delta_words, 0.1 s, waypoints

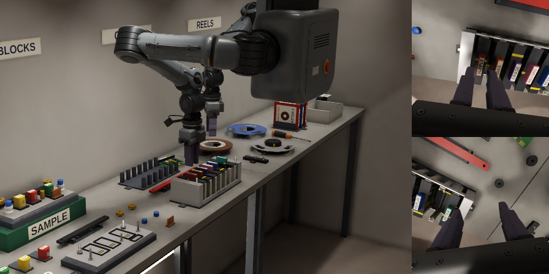R 29 594 2128, 0 100 0, -13 0 99, 60. L -40 629 1855, 0 100 0, 51 0 86, 24. Base. Camera 1626, 0 28 96, 100 -1 0

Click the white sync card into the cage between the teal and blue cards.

L up 1 tipaway 0 B498428500
